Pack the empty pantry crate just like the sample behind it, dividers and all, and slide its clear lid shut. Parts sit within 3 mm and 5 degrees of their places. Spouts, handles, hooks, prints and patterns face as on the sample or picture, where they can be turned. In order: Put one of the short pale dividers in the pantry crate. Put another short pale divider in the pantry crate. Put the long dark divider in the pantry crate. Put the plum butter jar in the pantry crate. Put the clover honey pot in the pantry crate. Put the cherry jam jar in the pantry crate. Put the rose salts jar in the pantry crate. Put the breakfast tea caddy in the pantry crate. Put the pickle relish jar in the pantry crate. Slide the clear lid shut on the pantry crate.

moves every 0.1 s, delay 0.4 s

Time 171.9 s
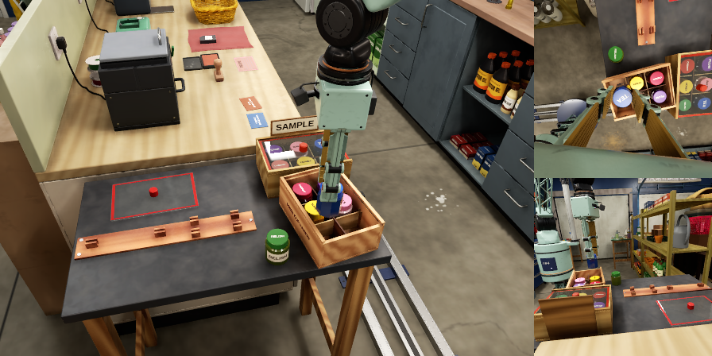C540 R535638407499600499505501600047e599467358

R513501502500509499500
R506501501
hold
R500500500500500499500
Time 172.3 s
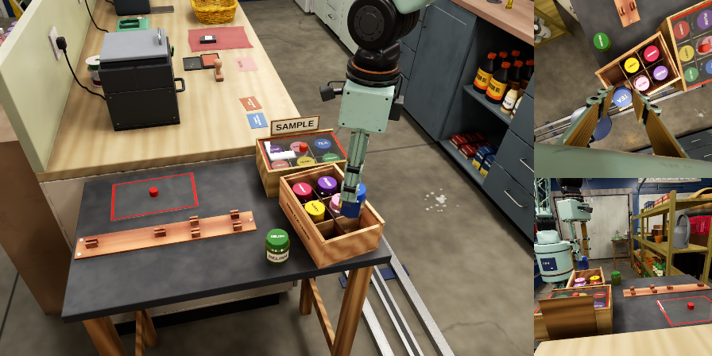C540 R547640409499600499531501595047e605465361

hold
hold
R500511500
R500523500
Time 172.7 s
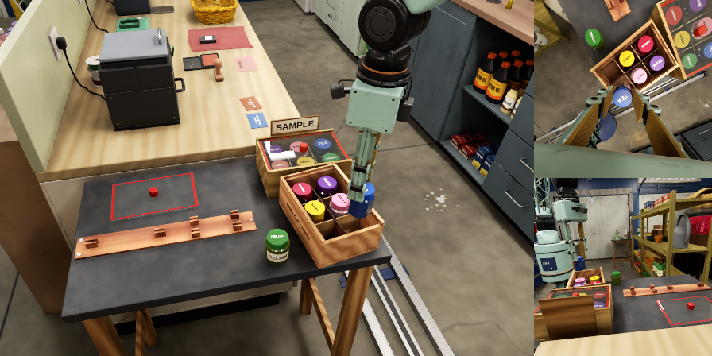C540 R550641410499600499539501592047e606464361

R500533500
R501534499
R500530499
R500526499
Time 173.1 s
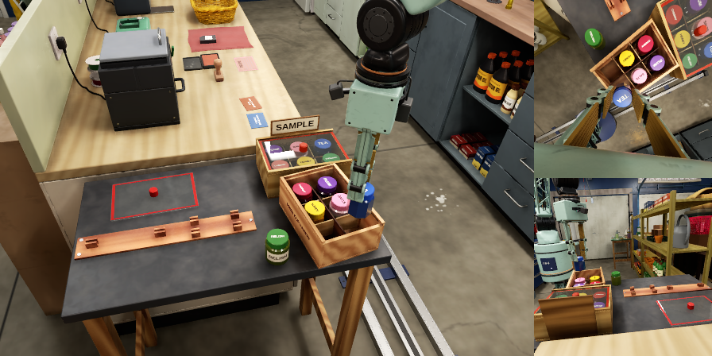C540 R550641410500600499539501592047e605465362

R500520500
R500518500
R500514500
R500510500
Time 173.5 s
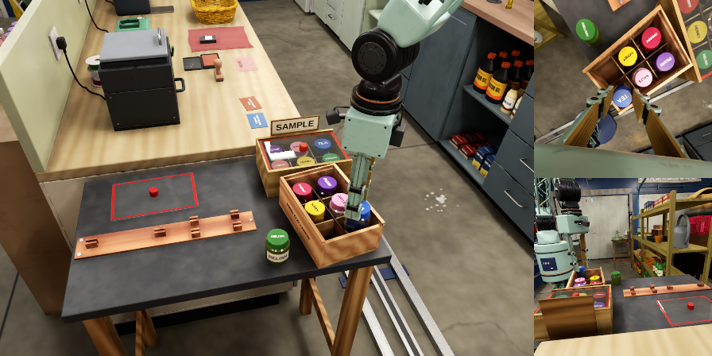C540 R551654410500600499539501592047e599472367

R500506500
hold
hold
R500501500500500500510
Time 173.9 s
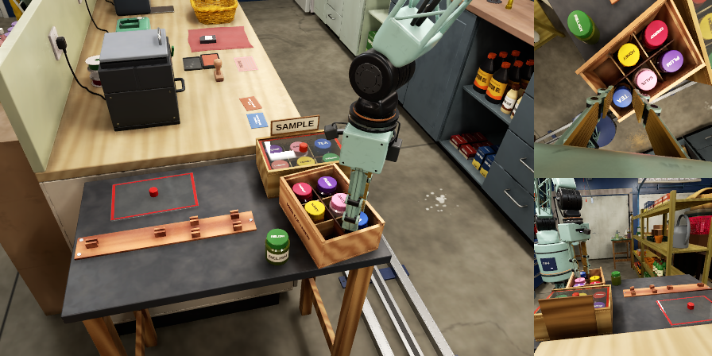C540 R550663410500600499539501592047e595477371

R500501500500500500505
hold
R500500500
hold
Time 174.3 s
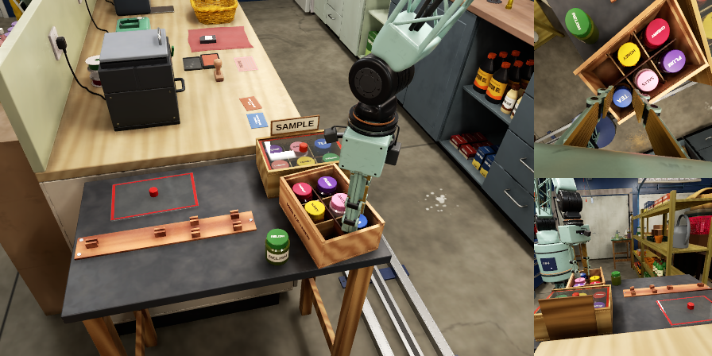C540 R550665410500600499539501592047e595478371

hold
hold
hold
hold
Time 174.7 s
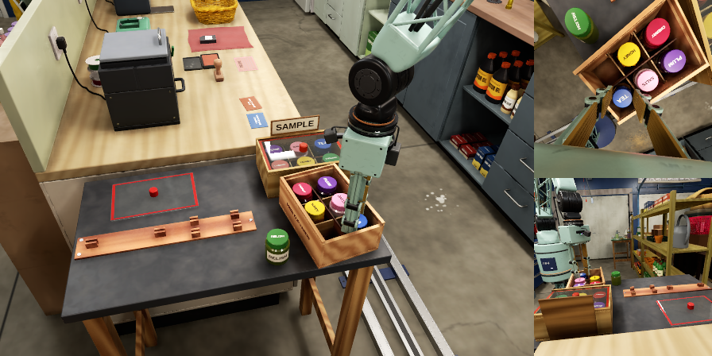C540 R550665410500600499539501592052e595478371

R500489500
R500477500
R498462499500502500500
R493458499500505500516
R477469494500508500500
R460487490500510499500
R448505487499510499500
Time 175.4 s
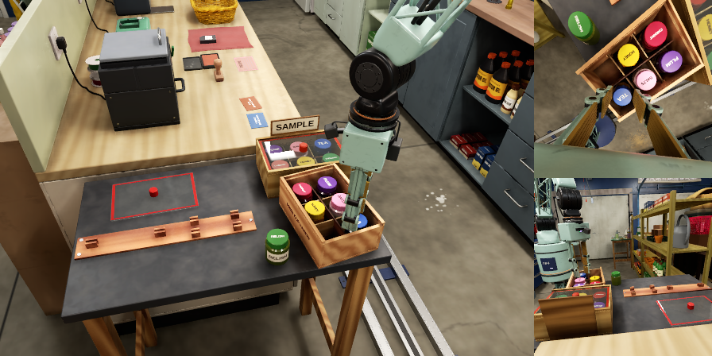C540 R551660410500600499539501592052e597475369

R447510487499509500500
R447513487500509501500
R447514487500509501500
R451514488500508501500
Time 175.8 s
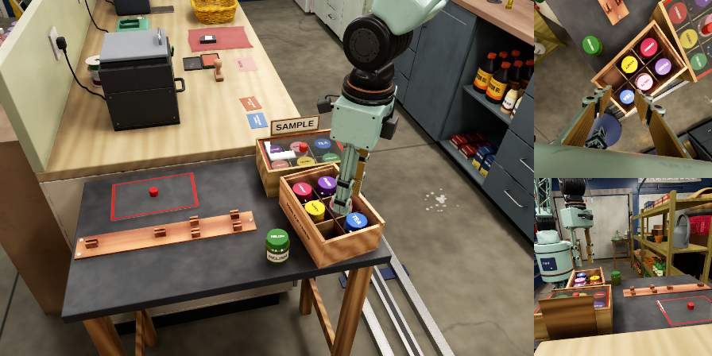C540 R542648408499600500548500588065e598470362

R458513490500507502500
R469511492500505502500
R479508494500504502500
R490504497
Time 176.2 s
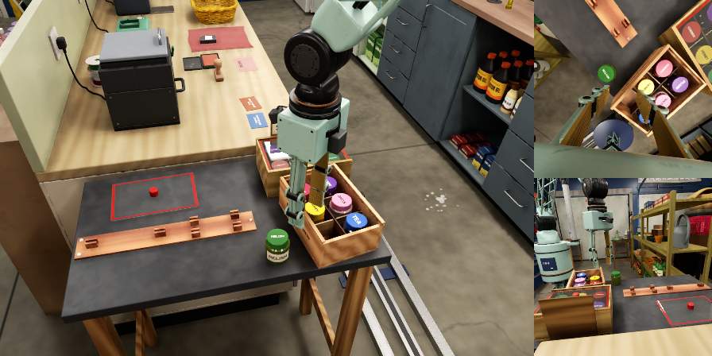C540 R523652403501600500558500581068e584479359

hold
R500500500
hold
R500502500
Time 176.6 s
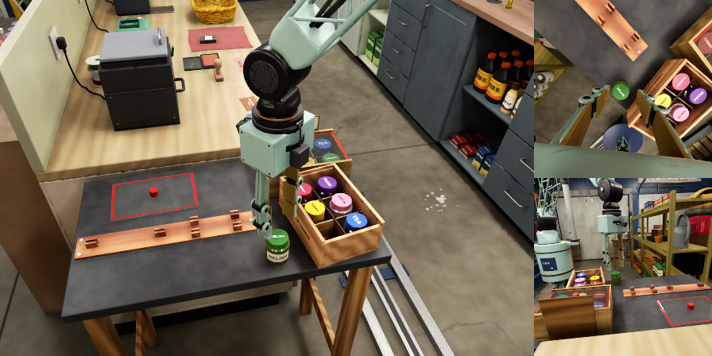C540 R507657399502600500566499575068e575486358

R500507500
R500514500
R500517500
R501517500
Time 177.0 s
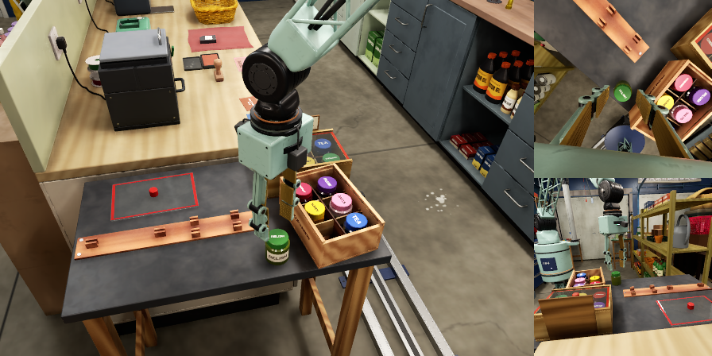C540 R506657399500600499566500575068e575486358

R500514500
R500511501
R500505500
hold
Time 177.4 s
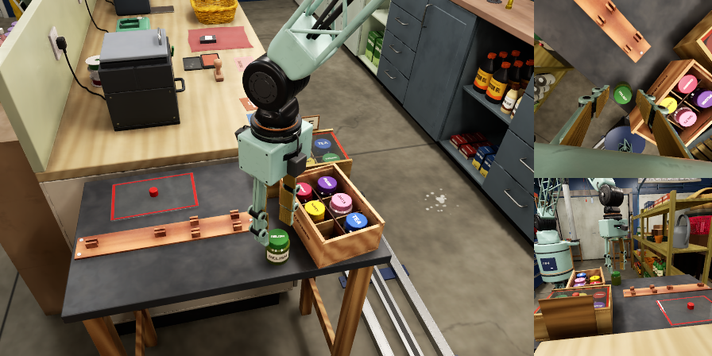C540 R506662399500600499566500575068e573489359

hold
R500500500501500500471
hold
R500500500
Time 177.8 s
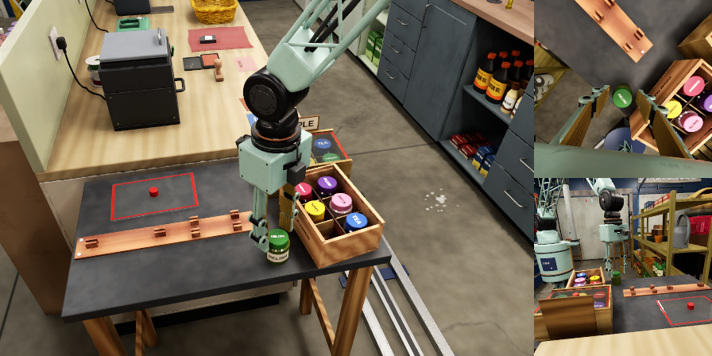C540 R506666399500600499566500575068e571492360

hold
hold
hold
hold
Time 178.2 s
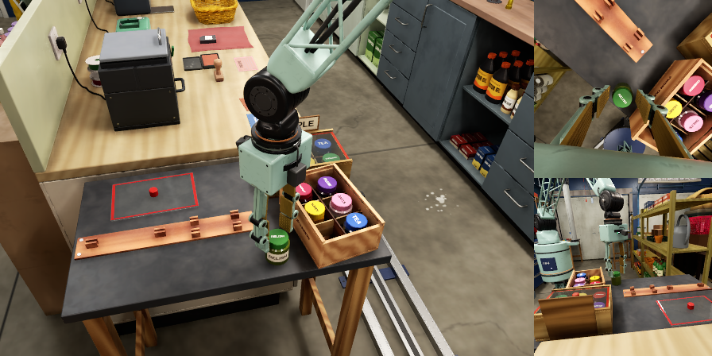C540 R506666399500600500566500575060e571491360

hold
R500492500500502500500
R500483500500504500500
R500475500500509500500
R500473500499514500500
R501473500499517500500
R503473501499518500500
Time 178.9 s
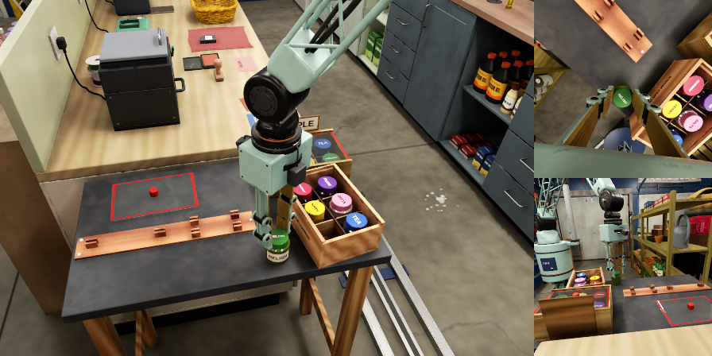C540 R506666399500600500566500575047e572491359

R507475501500519499500
R512477502500519499500
R517480503500518499500
R521482504499518500500
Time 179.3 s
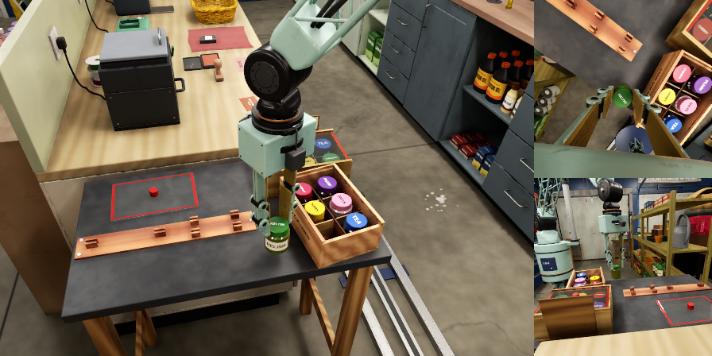C540 R506656399500600500577500564047e576485357

R523484505499519500500
R525484504499519499500
R525485505500518498500
R525489505500518498500
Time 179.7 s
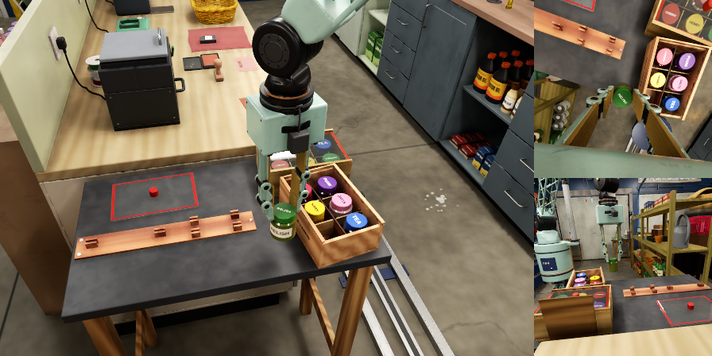C540 R511645399500600500593500538047e583478355

R523492504500518499500
R523496504500518499500
R522500504500518499500
R520504504500518499500
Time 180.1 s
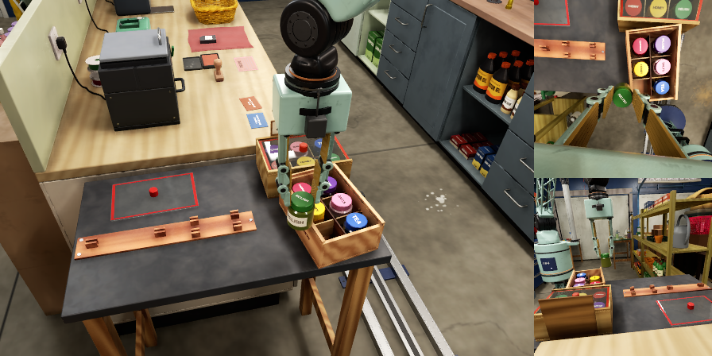C540 R521639401499600500599501511047e591471355

R517507503500517499500
R515509503500515499500
R511508502500511499500
R507506501500507499500
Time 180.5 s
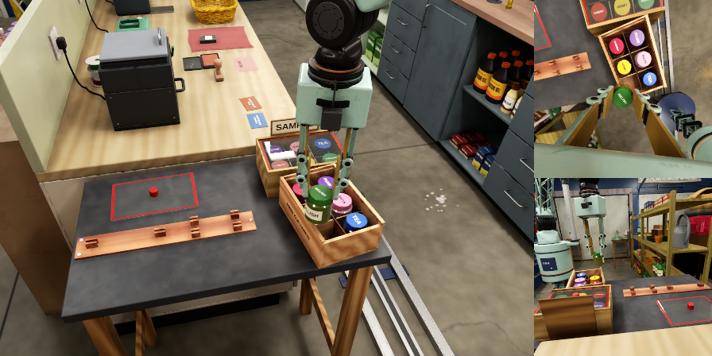C540 R529637403499600500599501488047e597467355

R503503500
R501501500500501500500
hold
hold
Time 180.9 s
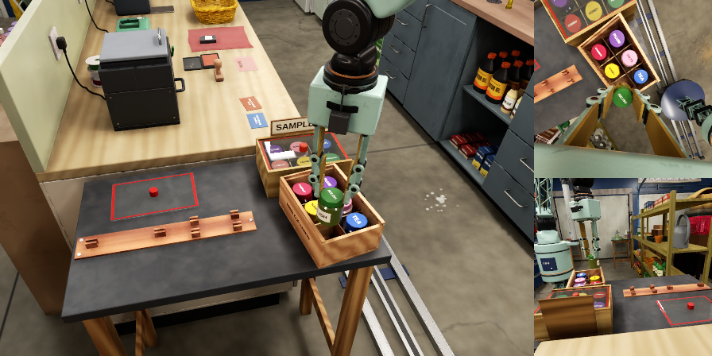C540 R536640404500600500594500465047e599467357

R500510500
R500522499
R500533500
R500533499
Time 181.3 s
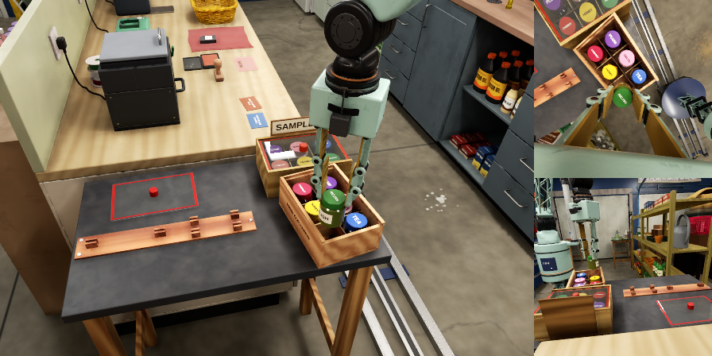C540 R537641405500600500592500461047e599467358

R500530500
R500525499
R500521500
R500518500
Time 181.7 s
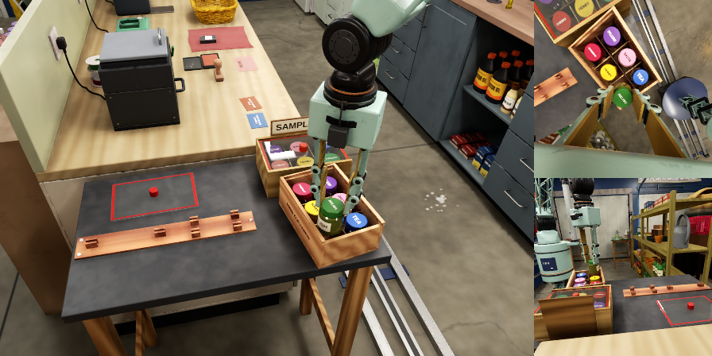C540 R537649404501600499592499461047e595471360

R500514500
R500510500
R500505500
hold
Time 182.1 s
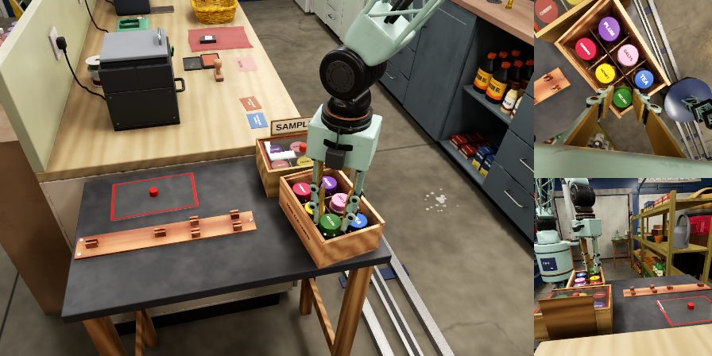C540 R537660404500600500592499461047e589478364

hold
R500500500500500500510
R500500500500500500504
hold
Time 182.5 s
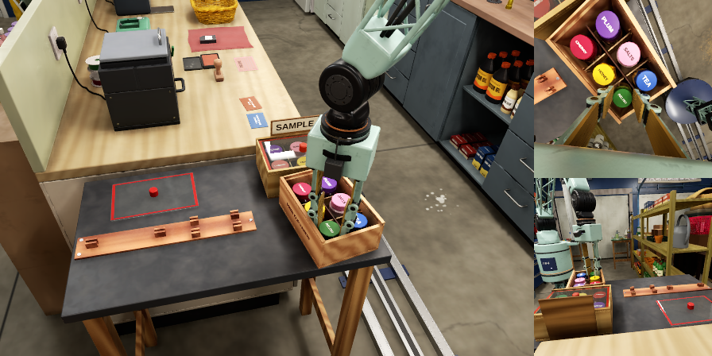C540 R537665404500600500592500461047e587480366

hold
hold
hold
hold
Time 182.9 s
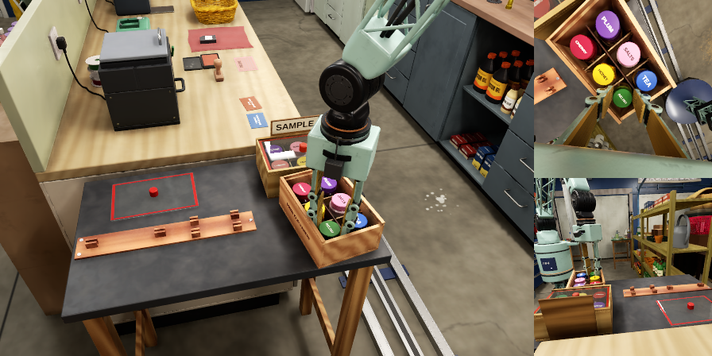C540 R537665404500600500592500461055e587480366

hold
R500489500
R500476500
R498461501501496500500
R492458503503492500493
R476470509505489500500
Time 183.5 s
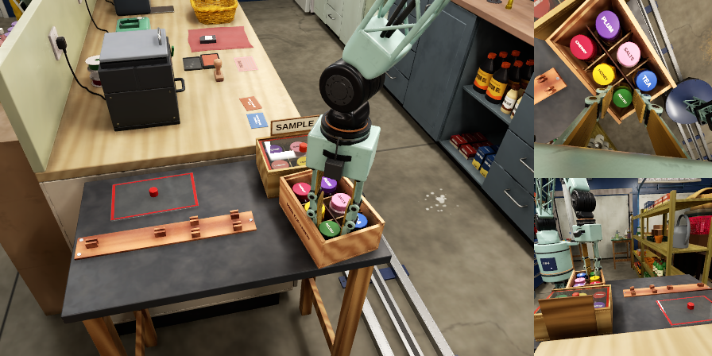C540 R537665404500600500592500461051e587480366

R461488515506487500500
R450505519506487500500
R448510519506487500500
R447512520506487501500
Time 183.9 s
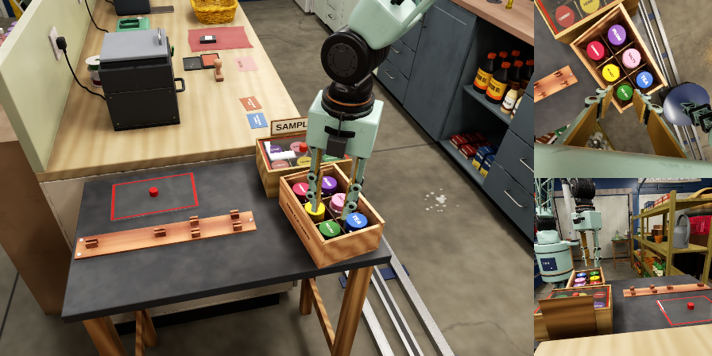C540 R535649405499600503595502468049e593472361

R447512520506487502500
R448512520507487503500
R448512520507487503500
R447512520507487503500
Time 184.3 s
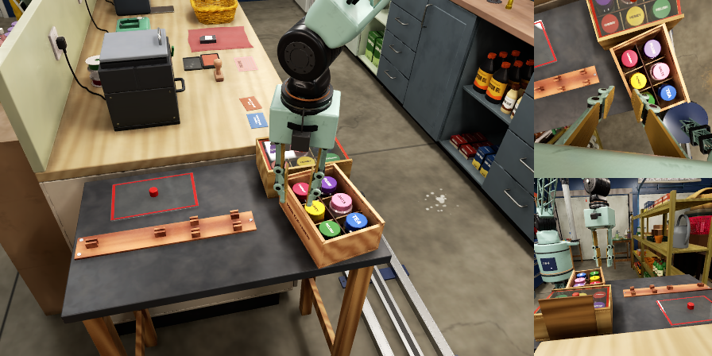C540 R515650413499600510599502486044e585478359

R447512520507488503500
R448512520508488503500
R447512520508487503500
R447512520507487503500
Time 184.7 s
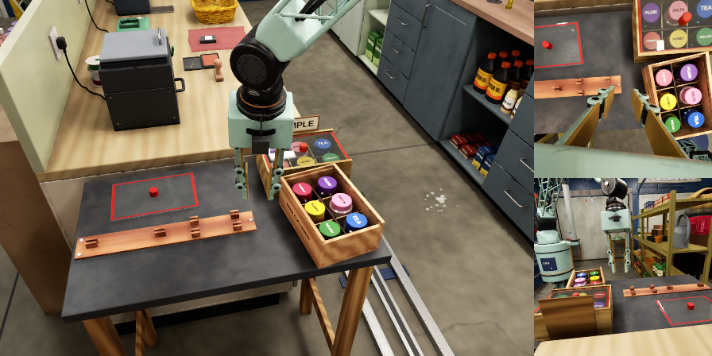C540 R494654421496599516600503505044e573490361

R447512520507487503500
R448513521507487503500
R447512521508487504500
R447513521508487504500
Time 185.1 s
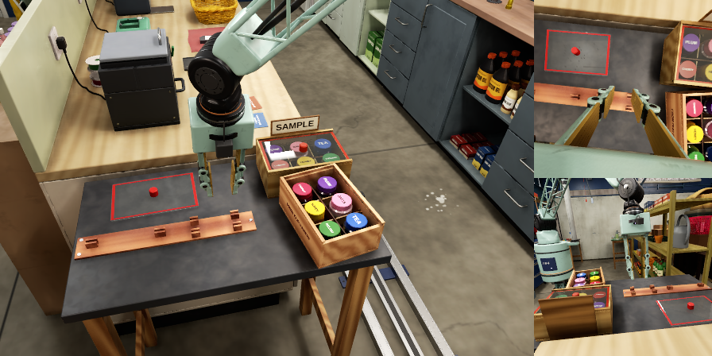C540 R475658427492597522598503520044e563503362

R448513520507487503500
R451512518507488503500
R457510517506489503500
R467508513505492504500
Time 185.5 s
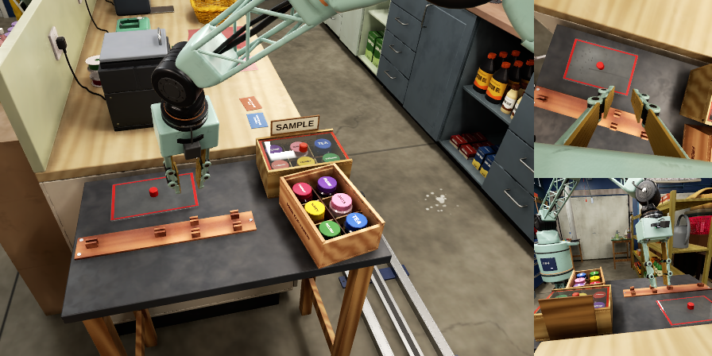C540 R451663437486595528592502540044e553520364

R478507510504495503500
R489504505503497503500
hold
hold
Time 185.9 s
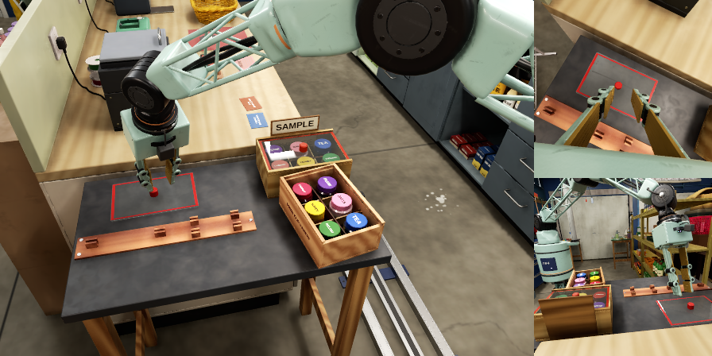C540 R432667443481593531584500554044e545539366

hold
R499508503
R497515505
R496520506
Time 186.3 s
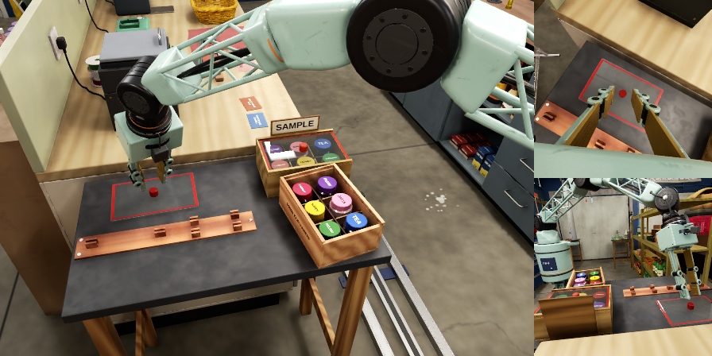C540 R428668445478592533582500557044e543544367

R497518504
R498514503
R499511502
R499507501
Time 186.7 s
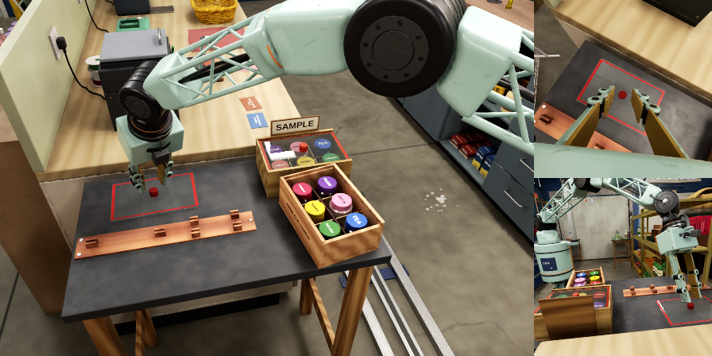C540 R427671446477592533582500557044e543546368

hold
hold
R500499500500500500469
hold
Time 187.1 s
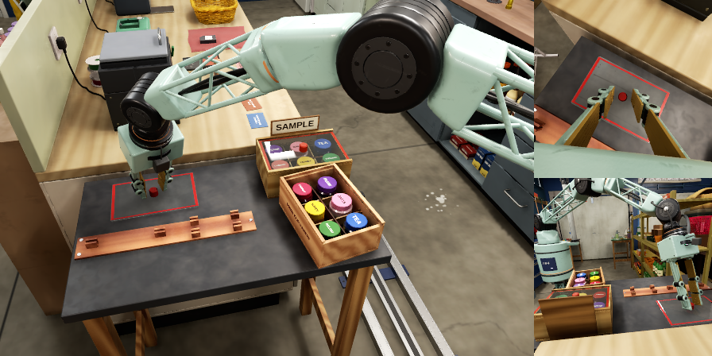C540 R427677447477592533582500557044e541552369

R500500500
hold
hold
hold
hold
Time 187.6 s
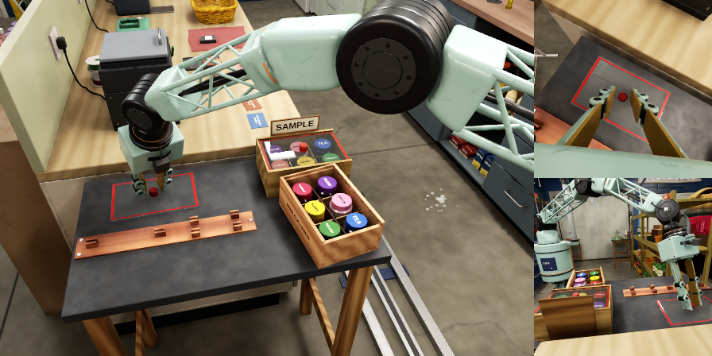C540 R426678447477592533582500557032e541553369

hold
R500489500
R500476500500498500500
R500458500500493500500
R502451499500489500500
R511452494499485500500
R521459487499483500500
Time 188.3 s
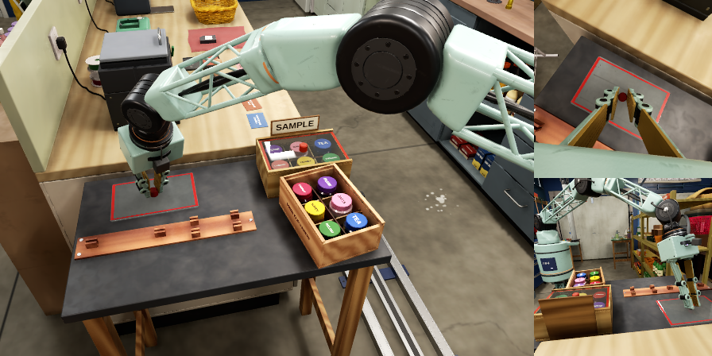C540 R426677447477591533582500557021e542552369

R534475479499483499500
R543489474499484499500
R548498472498485498500
R550500471498485497500
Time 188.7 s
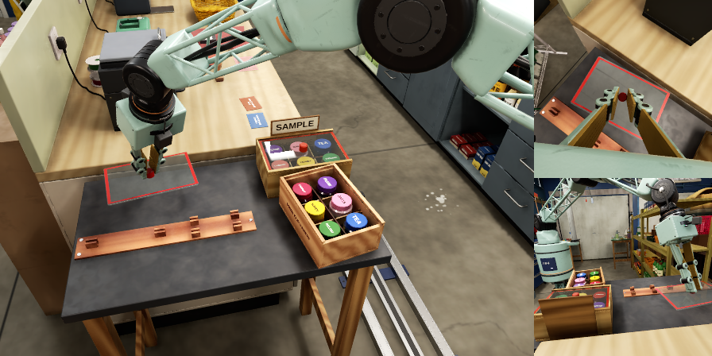C540 R427661447473591531575500566021e547536368

R550500470497485497500
R550500470498485497500
R549500472498485497500
R547500471498485497500
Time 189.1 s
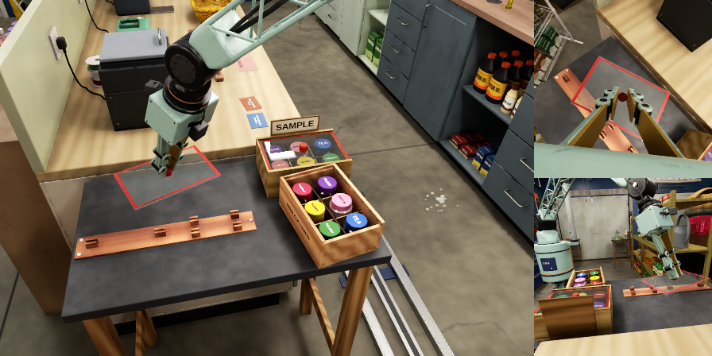C540 R444652437464590524555500583021e559511366

R546500471497485497500
R545500472497486498500
R545499473498486498500
R545500473498485498500
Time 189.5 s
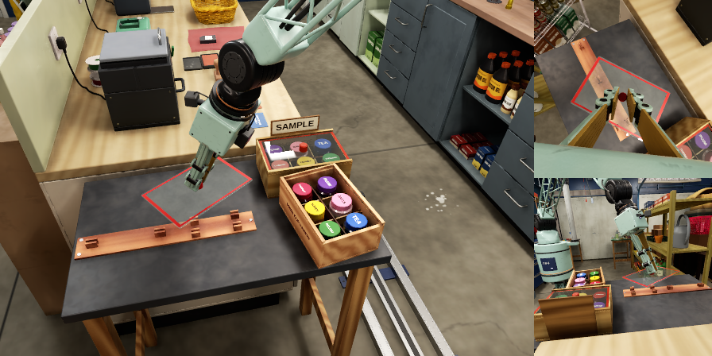C540 R464651425460590517537498593021e571495364

R545500472498485498500
R547500471498485498500
R548500469498484498500
R549500468498484498500
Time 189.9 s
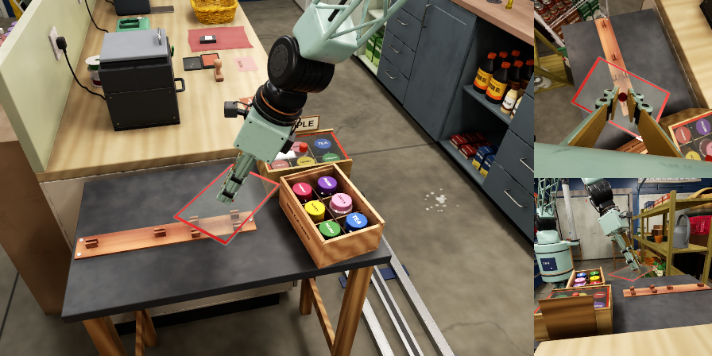C540 R483651414459591509517499598021e581484363

R550501469498484498500
R550501469498484499500
R549501469498484499500
R549501470498484498500
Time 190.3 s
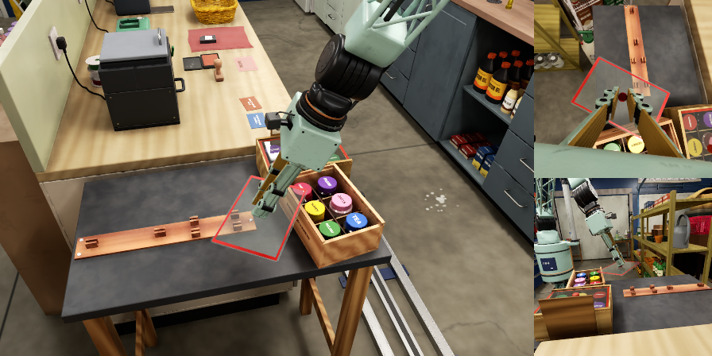C540 R502650402459591500496498600021e590476362

R549501469498484498500
R550500469498484498500
R549500468498484498500
R549500469498484498500
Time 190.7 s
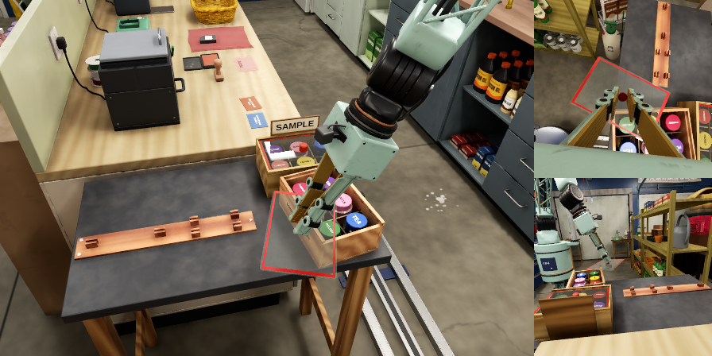C540 R522650390459591492475498597021e600469362

R546503471498484498500
R540510475498484498500
R528516482498486498500
R514519490498490498500
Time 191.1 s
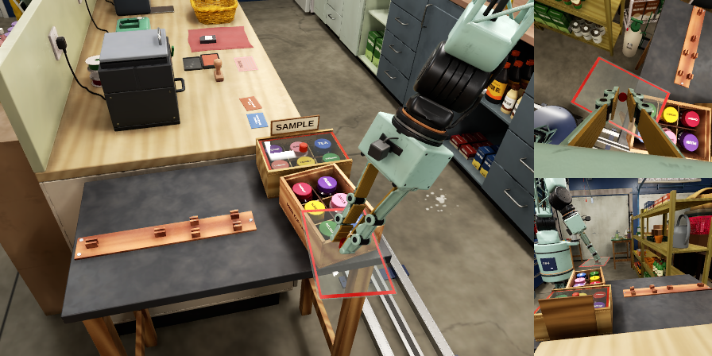C540 R543649378463591483455498589021e608463361

R504516496499494498500
hold
hold
hold
